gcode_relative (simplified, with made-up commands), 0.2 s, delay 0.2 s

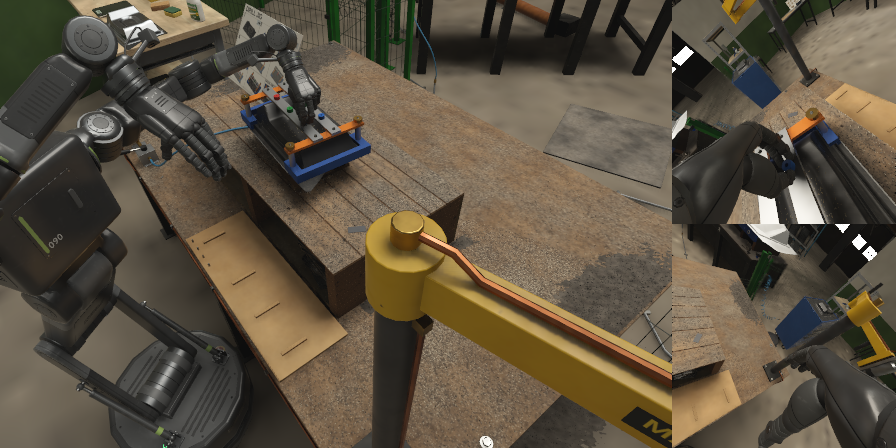R 431 71 639, 0 0 -100, 100 0 0, 96, tips 15 -12 123, 21 106 124, 4 106 125, -13 107 122, -28 104 102. L 401 569 404, 2 -4 -100, -77 63 -4, 9, tips 15 -35 124, 24 -60 125, 5 -58 125, -10 -43 56, -22 -41 51. Base. Camera 885 -399 1090, -27 63 -73, 94 33 -5

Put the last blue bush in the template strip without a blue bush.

T2 G91 G1 X0.0 Y0.0 Z0.0 A0.0 B0.0 C0.0 S0.0
